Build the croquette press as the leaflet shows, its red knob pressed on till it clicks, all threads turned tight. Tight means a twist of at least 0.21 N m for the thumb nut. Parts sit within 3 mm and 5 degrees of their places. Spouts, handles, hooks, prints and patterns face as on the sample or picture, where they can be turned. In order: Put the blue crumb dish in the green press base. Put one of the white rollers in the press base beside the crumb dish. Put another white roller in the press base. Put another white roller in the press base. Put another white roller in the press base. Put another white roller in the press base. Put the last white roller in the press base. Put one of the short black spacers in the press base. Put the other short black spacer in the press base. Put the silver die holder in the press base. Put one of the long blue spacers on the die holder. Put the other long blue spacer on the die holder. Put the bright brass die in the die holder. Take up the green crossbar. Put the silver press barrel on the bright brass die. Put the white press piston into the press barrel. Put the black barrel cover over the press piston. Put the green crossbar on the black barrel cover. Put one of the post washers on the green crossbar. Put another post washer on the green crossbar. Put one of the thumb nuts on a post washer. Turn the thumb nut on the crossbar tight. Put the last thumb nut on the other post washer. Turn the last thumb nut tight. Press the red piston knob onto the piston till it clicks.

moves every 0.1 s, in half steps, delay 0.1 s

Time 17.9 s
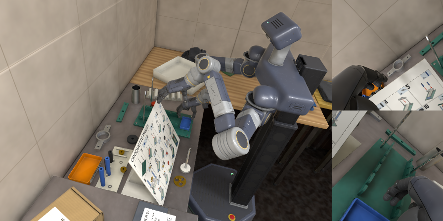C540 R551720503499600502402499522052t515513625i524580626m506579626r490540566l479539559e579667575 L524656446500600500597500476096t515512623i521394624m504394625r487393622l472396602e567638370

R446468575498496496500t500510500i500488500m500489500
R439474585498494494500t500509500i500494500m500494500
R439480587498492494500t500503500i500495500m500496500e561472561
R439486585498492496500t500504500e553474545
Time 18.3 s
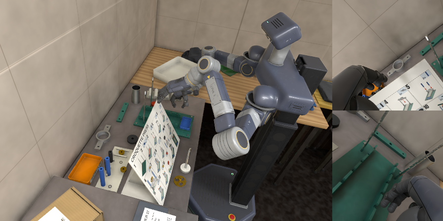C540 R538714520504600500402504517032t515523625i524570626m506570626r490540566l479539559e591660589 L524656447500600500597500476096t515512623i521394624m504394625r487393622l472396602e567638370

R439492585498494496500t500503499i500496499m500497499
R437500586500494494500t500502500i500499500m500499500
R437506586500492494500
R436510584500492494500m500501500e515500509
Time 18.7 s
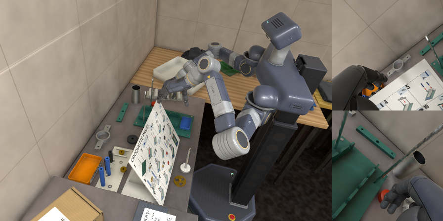C540 R524714539509600500401509512028t515525624i524568626m506568626r490540566l479539559e599658595 L524656447500600500597500476096t515512623i521394624m504394625r487393622l472396602e567638370

R436512584498494496500e500500500
R434514582500494496500e492504494
R436514582500492494500e483506489
R436518580500492494500
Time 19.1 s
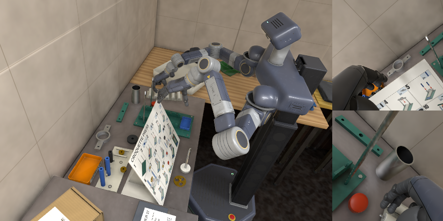C540 R507718560515599499401515506028t515525625i524568626m506568625r490540566l479539559e598658594 L524656447500600500597500476096t515512623i521394624m504394625r487393622l472396602e567638370

R438522577500494496500
R451528565500494496500
R467532548
R483520523502498500500
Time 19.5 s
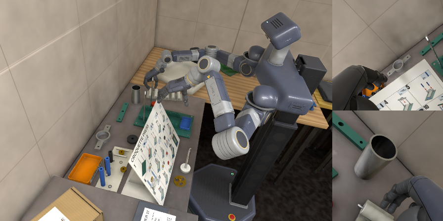C540 R498724572518598499402518503028t515525625i524568626m506568625r490540566l479539559e591662589 L524656447500600500597500476096t515512623i521394624m504394625r487393622l472396602e567638370

R496506506
hold
R504498500
hold
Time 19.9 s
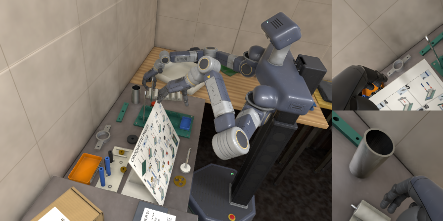C540 R497724573517598500402517502028t515525625i524568626m506568625r490540566l479539559e591663589 L524656447500600500597500476096t515512623i521394624m504394625r487393622l472396602e567638370

hold
R502516500
R502532502
R502534500e496512492
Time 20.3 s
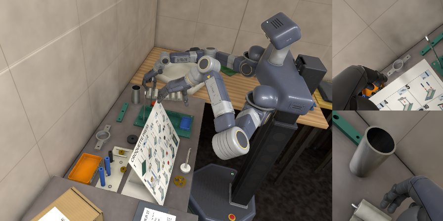C540 R497728573517598500402517502028t515525625i524568626m506568625r490540566l479539559e591665588 L524656447500600500597500476096t515512623i521394624m504394625r487393622l472396602e567638370

R502530500
R502528500
R504524500
R502512500
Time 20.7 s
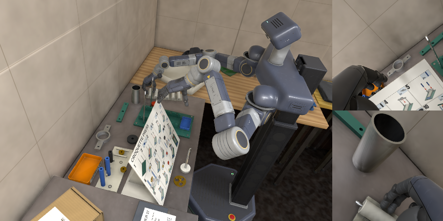C540 R497734573518598500402518502028t515525625i524568626m506568625r490540566l479539559e591667587 L524656447500600500597500476096t515512623i521394624m504394625r487393622l472396602e567638370

hold
hold
hold
Rt500506500i500494500m500495500
hold
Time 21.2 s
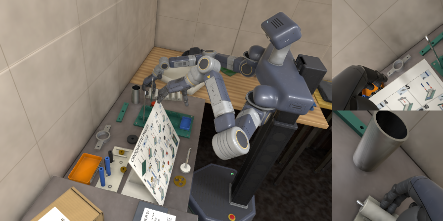C540 R497735573517598500402517502025t515526625i524566626m506567625r490540566l479539559e590668587 L524656447500600500597500476096t515512623i521394624m504394625r487393622l472396602e567638370

Rt500506500i500494500m500495500
Rt500502499i500498499m500499499
Rt500508498i499496499m500497499r500500499
Rt501513496i499493498m500495498r500500497l500500498
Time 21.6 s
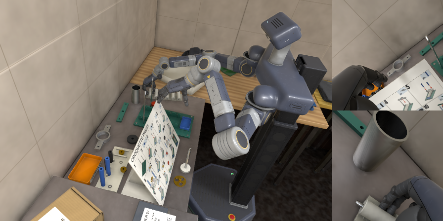C540 R497735573517598500402517502020t515529625i524564626m506564625r490540566l479539559e590668587 L524656447500600500597500476096t515512623i521394624m504394625r487393622l472396602e567638370

Rt501516495i498492497m500493497l501500497
Rr500500497
R502492500i499491498r500500497l501501497
R502482500t502515496i499491498m499493498r500500497
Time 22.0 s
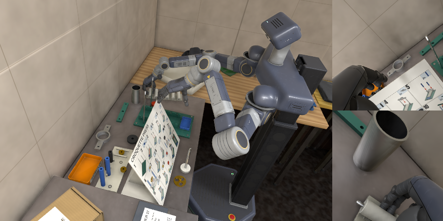C540 R497735573518598500402518502019t515530624i524564626m507564625r490540562l479539556e590667587 L524656447500600500597500476096t515512623i521394624m504394625r487393622l472396602e567638370

R502474500r500500497l500500498
R502472500r500500497l500500498
R502476500
hold
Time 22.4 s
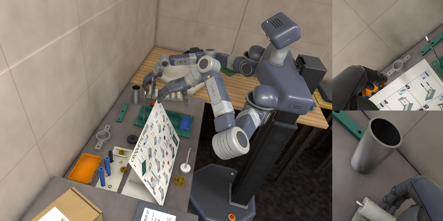C540 R497729573517598500402517502019t515529624i524563626m506564625r490540559l479540553e591665588 L524656447500600500597500476096t515512623i521394624m504394625r487393622l472396602e567638370

Rr500501498l500501499
hold
hold
R515474481500504500500r499501499l500501499
R530452460500506500500e517472519
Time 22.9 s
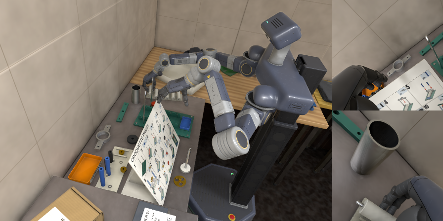C540 R498727571517598499402518503019t515529624i524563626m506564625r490541557l479541552e592664589 L524656447500600500597500476096t515512623i521394624m504394625r487393622l472396602e567638370

R547450441500506500500e521468523
R558460423500508500500r500502499e519470519
R561470415500508500500
R559476411500508498500
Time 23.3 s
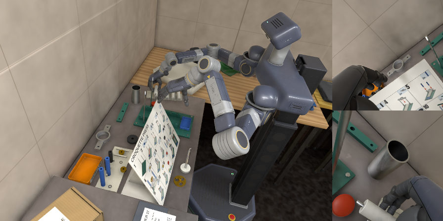C540 R510718556517599499402517509019t515529624i524563626m506564625r490543556l478542551e596658593 L524656447500600500597500476096t515512623i521394624m504394625r487393622l472396602e567638370

R555482407500508498500
R555488405500508500500e481486489
R555494405498508500500
R555498405498508498500
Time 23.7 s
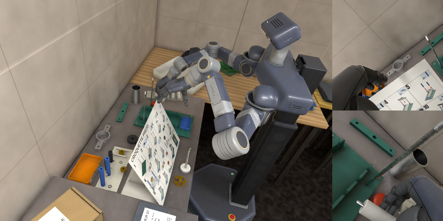C540 R522716535516599498403516515019t515529624i524563626m506564625r490543556l478542551e592656591 L524656447500600500597500476096t515512623i521394624m504394625r487393622l472396602e567638370

R555502405500508498500
R553508405500508500500e454502458
R551516407500508500500
R549522411500508498500
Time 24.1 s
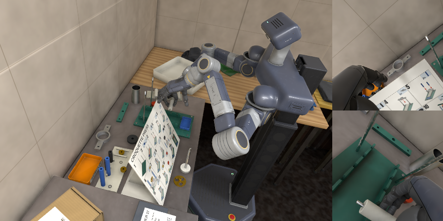C540 R533718514516599497404517521019t515529624i524563626m506564625r490543556l478542551e583657582 L524656447500600500597500476096t515512623i521394624m504394625r487393622l472396602e567638370

R540536430500506498500
R526542455
R513528479498502500500
hold
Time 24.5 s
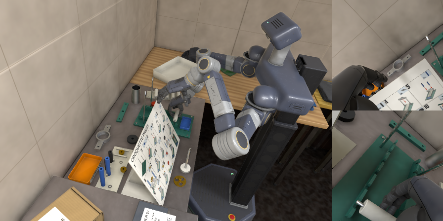C540 R539726503517598496404517524019t515529624i524563626m506564625r490543556l478542551e577663574 L524656446500600500597500476096t515512623i521394624m504394625r487393622l472396602e567638370

hold
hold
hold
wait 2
R502498502
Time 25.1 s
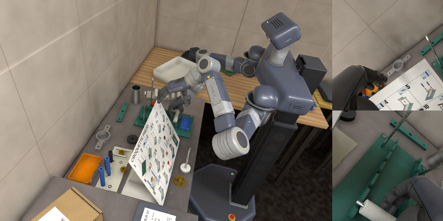C540 R539725503517598495404517524019t515529624i524563626m506564625r490543556l478542551e577663574 L524656446500600500597500476096t515512623i521394624m504394625r487393622l472396602e567638370

hold
R502498502
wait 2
R502508500502500500500
R504518500e496502492
R504520502
